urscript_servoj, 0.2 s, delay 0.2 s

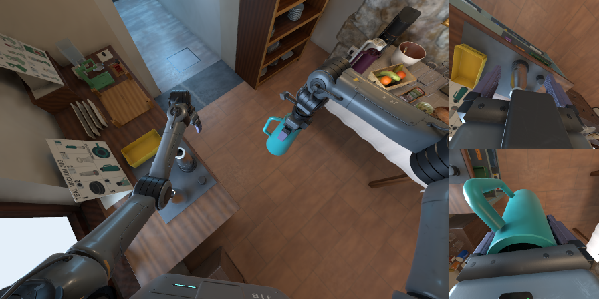R joints 89 31 -99 76 -80 1 -98, 566 -223 1286, 0 0 -100, 80 -60 1, 90. L joints 33 -1 -4 61 10 -95 -29, 613 224 1155, 0 0 -100, -39 -92 0, 94. Torso joints 788. Base. Camera 216 6 1896, 36 4 -93, 11 -99 0
servoj([1.5532, 0.5477, -1.7356, 1.3346, -1.3997, 0.0203, -1.7047]) # right
rq_move(11) # right
servoj([0.5816, -0.0258, -0.0666, 1.0697, 0.1804, -1.6533, -0.5070]) # left
rq_move(0) # left
set_torso([0.788])
set_base([0.000, 0.000, 0.0000])

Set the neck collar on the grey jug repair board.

servoj([1.5542, 0.5486, -1.7352, 1.3352, -1.4005, 0.0207, -1.7046]) # right
rq_move(39) # right
servoj([0.4823, -0.0064, -0.0615, 1.2158, 0.1806, -1.6999, -0.5188]) # left
rq_move(43) # left
set_base([0.000, 0.000, 0.0004])
